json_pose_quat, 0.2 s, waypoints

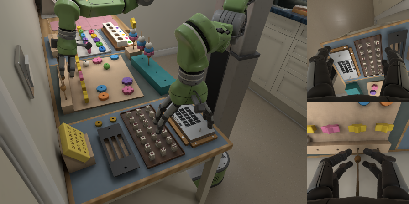R 654 -14 113, 24 1 -97, -3 100 0, 26, tips 18 -21 146, 18 21 146, -18 20 146, -18 -21 146. L 348 425 147, 0 0 -100, 98 -18 0, 126, tips 18 74 147, 18 -74 147, -18 -74 147, -18 74 147. Base. Camera 581 799 576, -27 -72 -64, -94 34 2
{"right": {"position": [0.654, -0.014, 0.113], "rotation": [0.123, -0.015, 0.992, 0.003], "gripper": 0.026, "thumb": [0.018, -0.021, 0.146], "index": [0.018, 0.021, 0.146], "middle": [-0.018, 0.020, 0.146], "ring": [-0.018, -0.021, 0.146]}, "left": {"position": [0.348, 0.425, 0.147], "rotation": [0.000, -0.769, -0.639, 0.002], "gripper": 0.126, "thumb": [0.018, 0.074, 0.147], "index": [0.018, -0.074, 0.147], "middle": [-0.018, -0.074, 0.147], "ring": [-0.018, 0.074, 0.147]}, "base": [0.000, 0.000, 0.000]}

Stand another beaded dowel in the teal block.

{"right": {"position": [0.652, -0.013, 0.114], "rotation": [0.124, -0.015, 0.992, 0.003], "gripper": 0.024, "thumb": [0.018, -0.020, 0.146], "index": [0.018, 0.019, 0.146], "middle": [-0.018, 0.018, 0.146], "ring": [-0.018, -0.019, 0.146]}, "left": {"position": [0.347, 0.425, 0.147], "rotation": [0.000, -0.769, -0.639, 0.001]}}
